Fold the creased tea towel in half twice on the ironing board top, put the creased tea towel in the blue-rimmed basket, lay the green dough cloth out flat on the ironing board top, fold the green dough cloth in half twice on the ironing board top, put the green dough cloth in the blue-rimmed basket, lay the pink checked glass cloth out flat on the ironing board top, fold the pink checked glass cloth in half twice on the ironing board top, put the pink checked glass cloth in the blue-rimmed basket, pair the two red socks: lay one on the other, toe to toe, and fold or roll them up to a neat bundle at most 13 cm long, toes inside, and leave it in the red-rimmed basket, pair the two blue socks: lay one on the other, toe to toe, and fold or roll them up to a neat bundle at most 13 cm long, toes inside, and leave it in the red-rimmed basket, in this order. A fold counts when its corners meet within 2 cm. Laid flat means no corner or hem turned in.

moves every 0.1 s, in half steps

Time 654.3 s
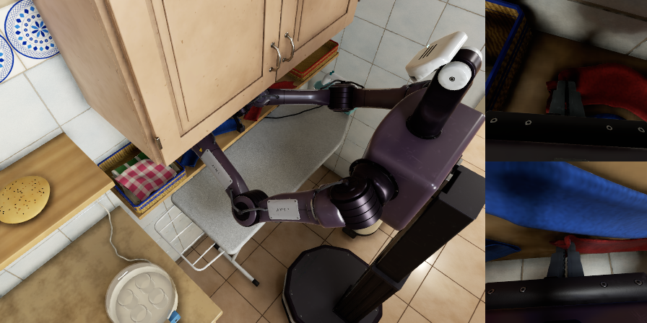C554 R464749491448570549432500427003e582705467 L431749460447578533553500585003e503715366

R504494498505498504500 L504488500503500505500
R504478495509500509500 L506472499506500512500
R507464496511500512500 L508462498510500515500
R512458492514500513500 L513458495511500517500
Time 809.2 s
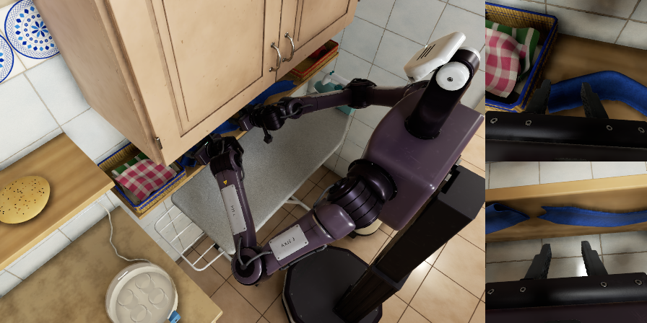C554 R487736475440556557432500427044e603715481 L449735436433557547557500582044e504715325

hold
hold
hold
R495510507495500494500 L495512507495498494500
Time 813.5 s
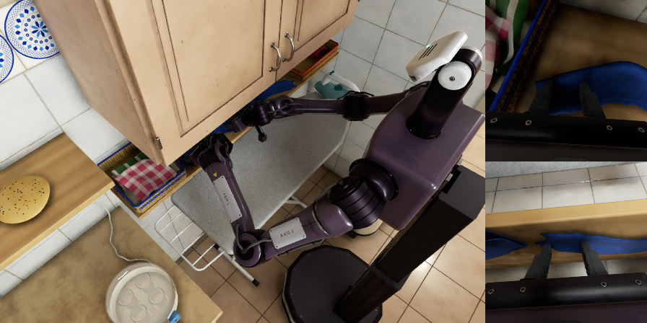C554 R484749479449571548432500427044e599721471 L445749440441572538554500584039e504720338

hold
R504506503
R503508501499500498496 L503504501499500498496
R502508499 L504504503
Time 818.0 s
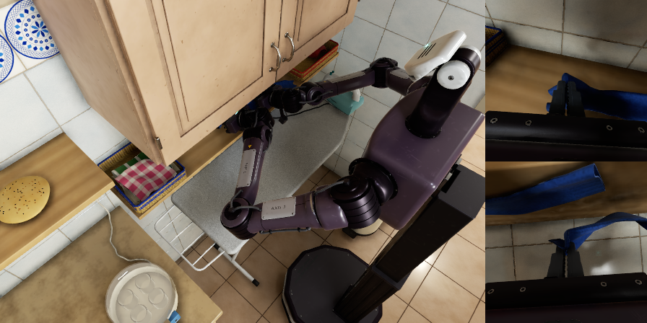C554 R503731502433542562432500427003e626703497 L472731471425545548554500584003e496708355

R540498538 L540496538
R538498539501500502500 L538498539
R538500539 L538500539
R538498539 L538498539
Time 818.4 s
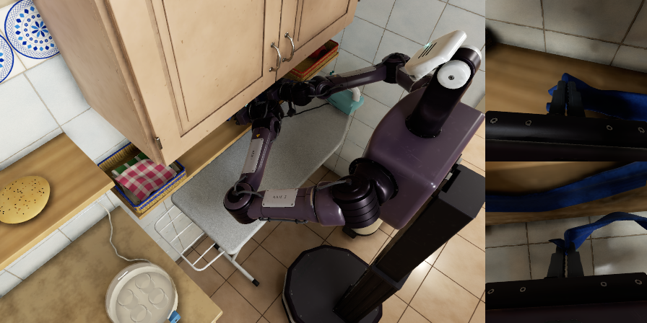C554 R512731511433541562432500426003e636701499 L480731480424544548554500584003e498707366

R539498541 L540498538
R540498538 L540498538
R539500536 L538498539
R537498537 L538498539
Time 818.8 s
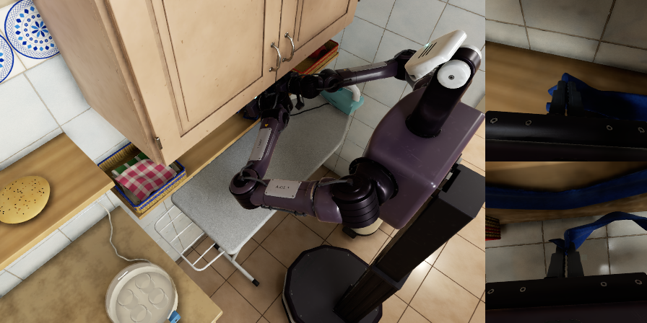C554 R520731520433541562432500426003e646698500 L488731490424544548554500584003e502706377

R538498539 L539498536
R540498538 L539498536
R539500536 L540500538
R539502536 L541504537
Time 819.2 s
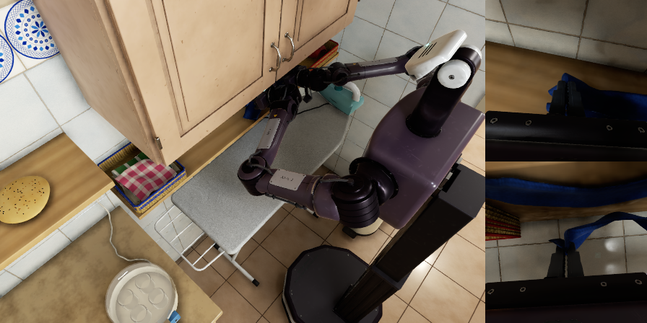C554 R529732529433541562432500426003e655695499 L497731499424544548554500584003e508705387

R541508535 L542508535
R535522516499500498500 L534520514
R524532494498500496500 L524532494
R514532484495500494500 L514534484499502494500
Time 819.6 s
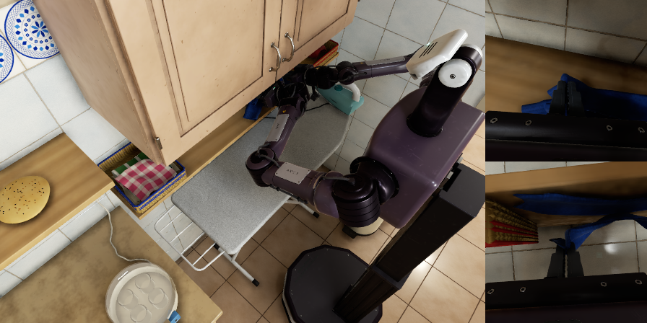C554 R536736534433542561432500426003e661693498 L505736504424544548554501584003e512705393

R510530484491500487500 L510528484494500488500
R505524488488500486500 L507526487491500487500
R505520493486500487500 L507522492491500487500
R506520495486500485500 L504520495490500485500
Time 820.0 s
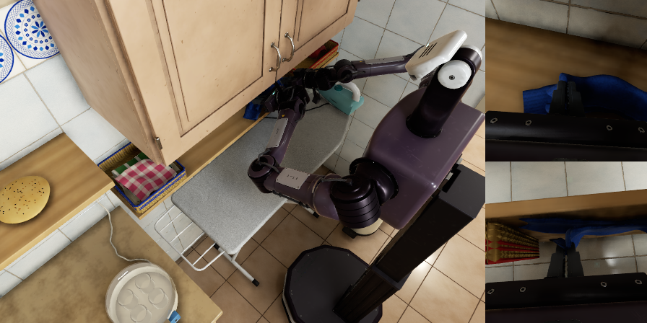C554 R538743532438553557432500426003e660693498 L506742502429554545554500584003e515711391

R505518497488502486500 L504518494490500485500e527532500
R502514495489500488500 L502514495493500486500
R501508493490500489500 L502510495495500489500
R502506495493500490500 L501506493495500491500
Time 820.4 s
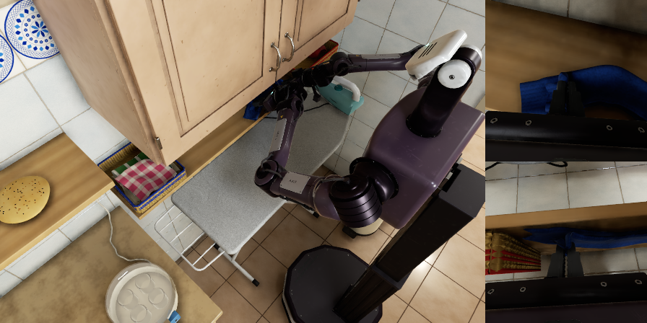C554 R539746532443564552432500427003e656694499 L507746502435564542554500584003e520717391

R502504495495500494500 L501504493496500493500
L500502496
hold
hold
hold
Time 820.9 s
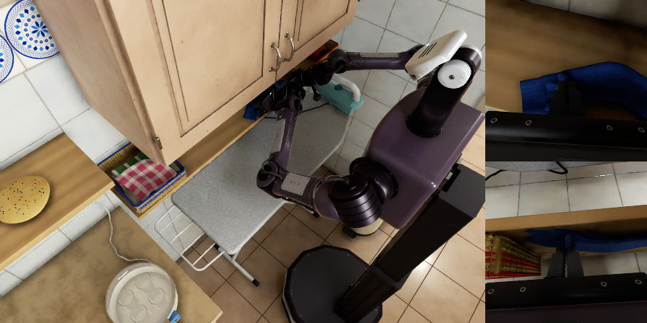C554 R539747532445567550432500427003e655694500 L507747501437567540554500584003e521718390

L500498496500500500500
R497498495
R496498493 L499498494
hold
R499498494 L499498494
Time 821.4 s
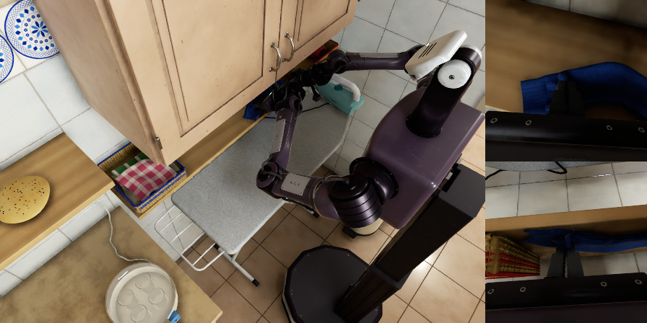C554 R538747531445567550432500427003e654694500 L507747501437567540554500584003e521718390

hold
hold
R501502497498500496500 L500502496498500496500
R501504497495500494500 L500504496496500493500
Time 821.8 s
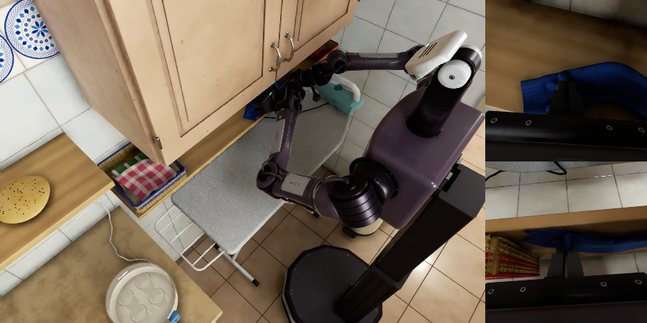C554 R538748531446568550432500427003e654694500 L507747501438568540554500584003e521718390

R500504496495500494500 L500506496495500491500
R501504497495500494500 L500506496495500494500
R503502496
R502500495499500498500 L503500496
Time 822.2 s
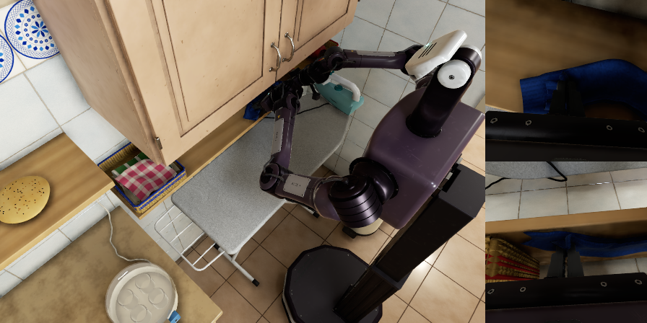C554 R538748531448571547432500426003e652695500 L507748501441572537554500584003e523720391

hold
R501500497
hold
R501502497
L500500496
R501504497
hold
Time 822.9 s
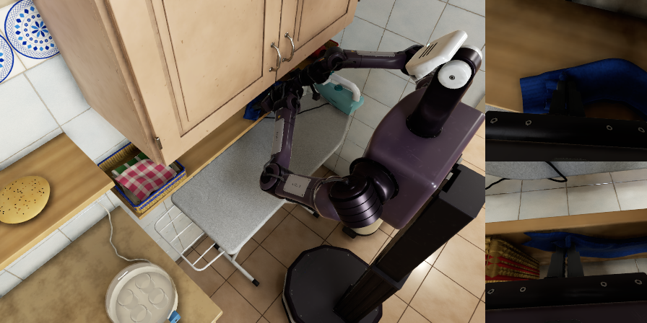C554 R538749531448571547432500427003e652695500 L507748500441572537554500584003e523720391

L499500498
hold
hold
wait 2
R501504497499500498510 L501498497502500499510
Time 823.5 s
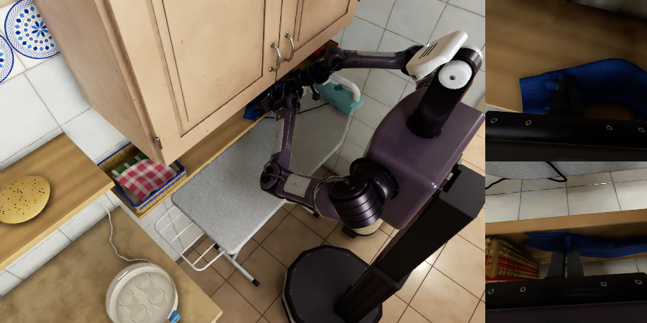C554 R538749531448571547432500427003e652695500 L507748501441572538554500584003e523720391

R501504497499500498507 L501498497502500499507
L498500496
hold
hold
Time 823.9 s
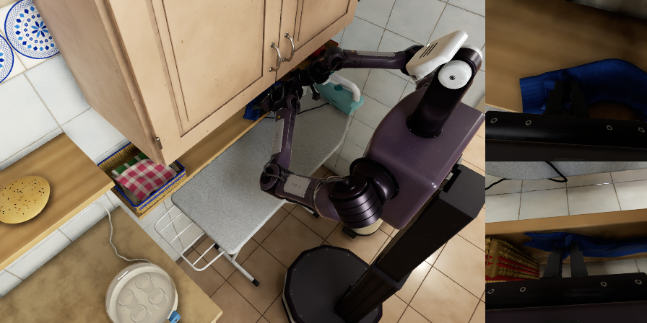C554 R538749531449572547432500427011e651695500 L507748501441572538554500584010e523720391

R500504496500500500497
hold
R503502496499500498504
hold
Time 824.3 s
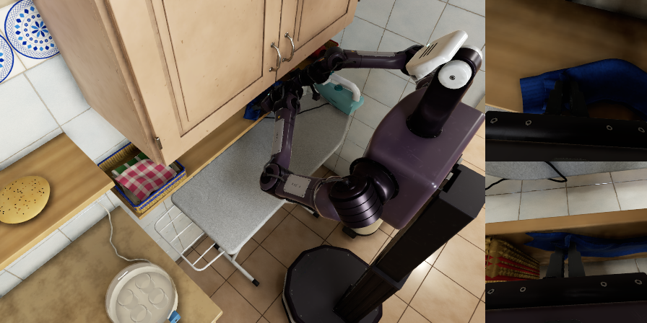C554 R538749531449572547432499427006e652695500 L507748501441572538554500584010e523720391

R501504497
hold
hold
R501504497501500497505 L500498496500500500504
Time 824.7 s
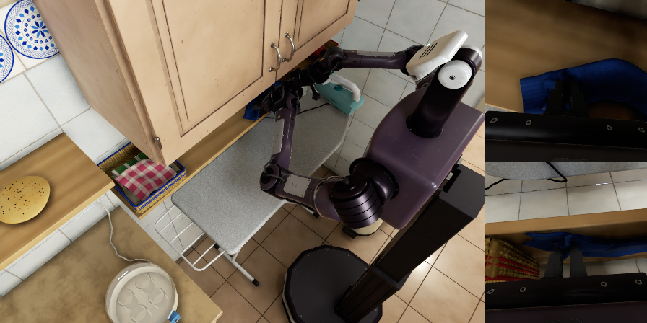C554 R538749531449572547432500427014e651695500 L507748500441572538554500584010e523720391

R504504500 L497498495
R505504502500500500505 L496500493500500500509
R505504502 L495500491
R504502500499500498505 L498498492500500500507
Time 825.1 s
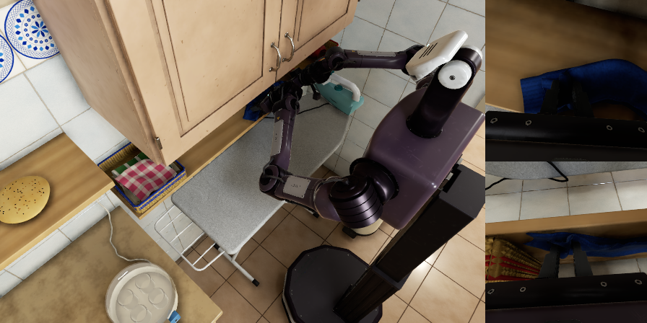C554 R539749532449571547432500427023e652695500 L506748499441572538554500584023e523720390

R505504502 L498500492
R505504502500500500505 L496500493499500498506
R505504502 L496500493
R505504502499500498506 L498500492500500500505
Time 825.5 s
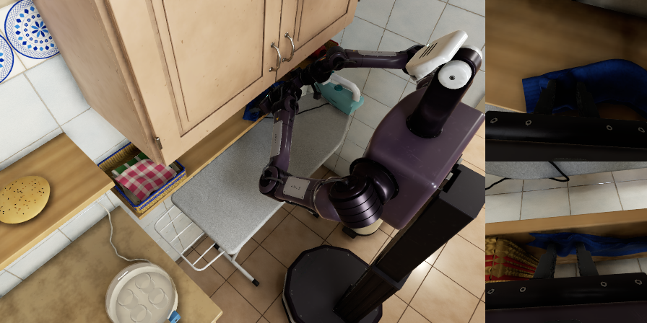C554 R540749532448571547432499427034e653694500 L506749498442572538554500584034e523721389

R506504504 L496500493
R506504504501500497505 L496500493500500500505
R506504504 L496500493
R506504504500500500505 L496500493500500500505
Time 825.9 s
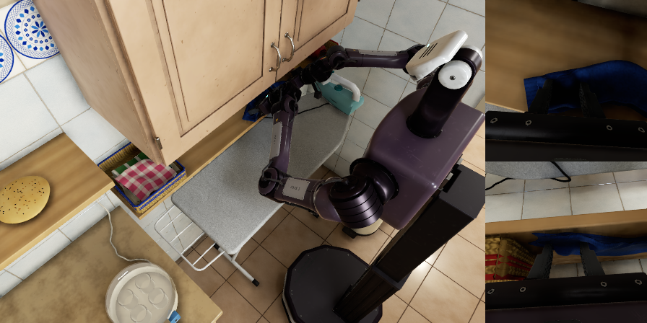C554 R541749533449572547432500426044e653694500 L505749498442572538554500584044e522721388

R508504503 L495500491
R507504501499500498505 L495500491500500500505
R506504504 L496498493
R506504504 L496498493
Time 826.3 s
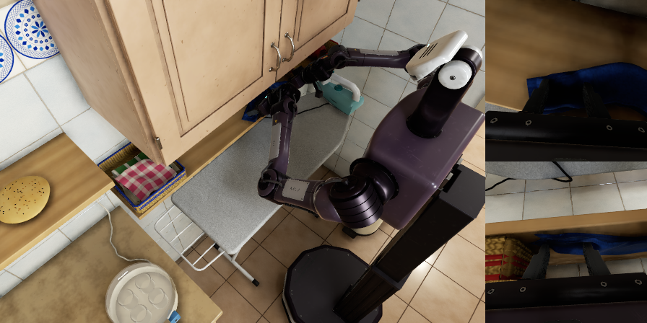C554 R542749534448572547432499426049e654694500 L504748496442572538554500584049e521722387

R506504504 L496500493
R505504502 L499500494
hold
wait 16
R505506497 L500498496
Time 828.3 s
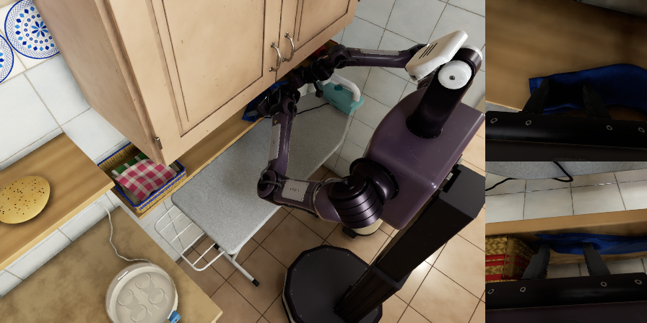C554 R542749535448572547432499426049e655693500 L504749496442572538554500584049e521722386

R507506496 L502498495
R509506495 L504500494
R510506493 L505500493
R511506490 L504498491
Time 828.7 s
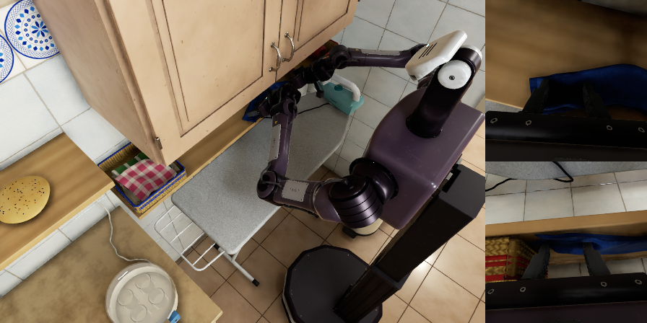C554 R543749534448571547432499426049e656693500 L505748495442572538554500584049e521722386

R512504489 L506500490
R513506486 L506500490
R512506487 L507498492
R512506487 L507500492
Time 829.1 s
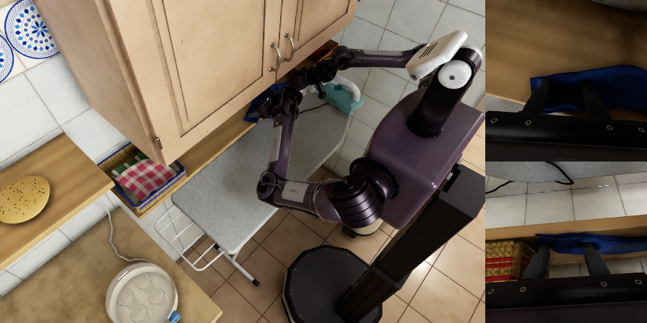C554 R545749532448571547432499426049e658693499 L506748494442572538554500584049e521723385

R513506486 L506500490
R514506488 L506498490
R512506489 L506498490
R511506490 L505500493
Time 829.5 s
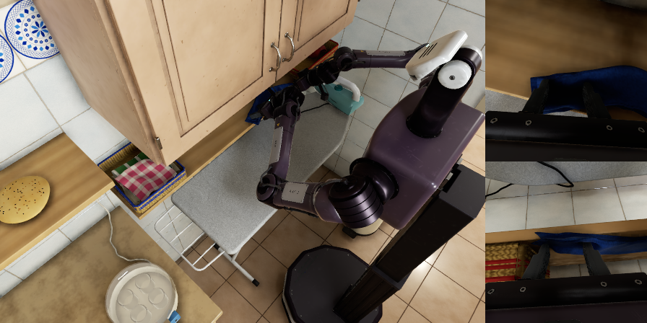C554 R547749531448571547432499426049e660692499 L508748492442572538554500584049e521723384

R509506491 L505500493
R509506491
R507506492 L502500495
R505506493
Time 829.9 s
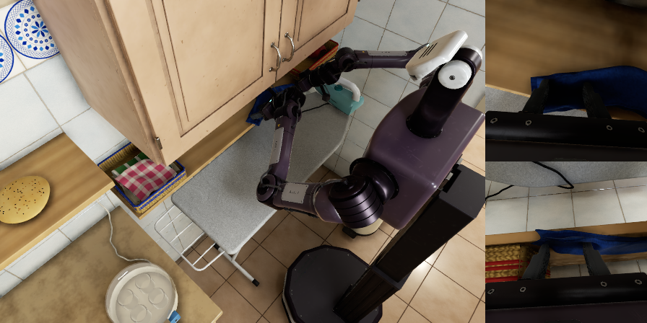C554 R548749530448571547432499426049e661692499 L508749492442572538554500584049e521724383

hold
hold
hold
R503498496 L499484494
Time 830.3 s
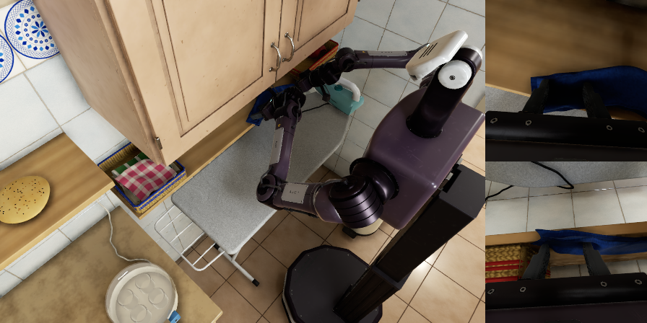C554 R548749529448572547432499426049e661692499 L508748492442572538554500584049e521724383

R503488496 L498468492
R503484496503500501500 L493460486503508505500
R502482495505500504500 L487458480506520508495
R501484493505500504500 L479460468508522507500
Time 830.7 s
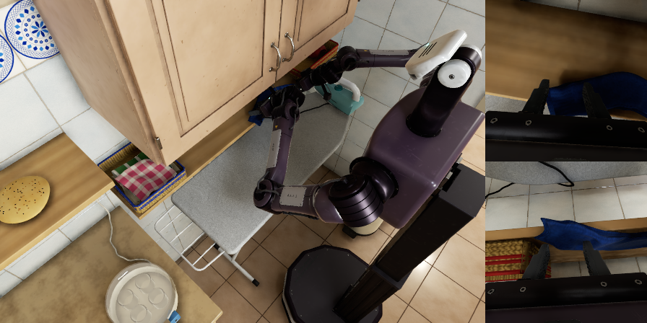C554 R549746529447570548432500426049e662691498 L506740489443569545562500578048e518724379

R500486491505500504500 L476466463509522509500
R501490493504500503500 L473474464506524508500
R500492496504500503500 L471478470505524506500
R501494497 L472480472507524505500
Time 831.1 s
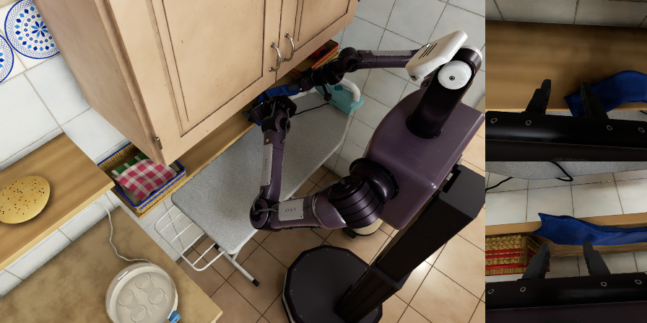C554 R549744528446568550432500426049e664690498 L500734481449563559575500566044e515728366

R503496496501500502500 L472480472509524504500
R503494496502500504500 L471482470509524504500
R502494495 L468482469507524505500e521524462
R500494496503500501500 L465484466507522505500e522522469
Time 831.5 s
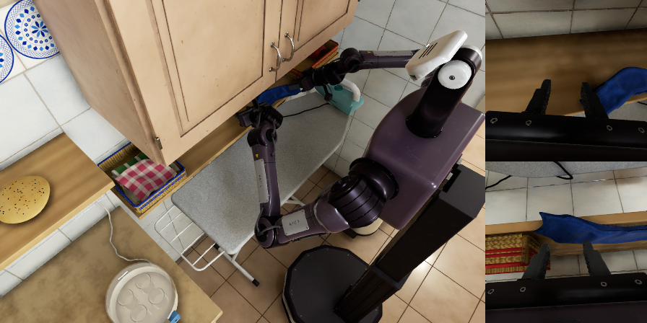C554 R549743528445566551432500426049e665690498 L493730475459557571586499551044e519734356

R500494496 L465486466509522504500
R500496496501500502500 L465490466509524504500
R500496496502500504500 L465492466506524504500
L471494470506520504500
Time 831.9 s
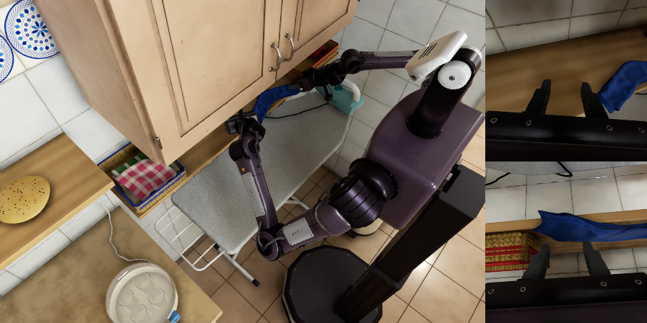C554 R549743528444565551432500426049e666690497 L485728469470551581594500535044e520735348

R501496497 L479496477504514503500e495496485
L488496486503508501500
R502498499
hold
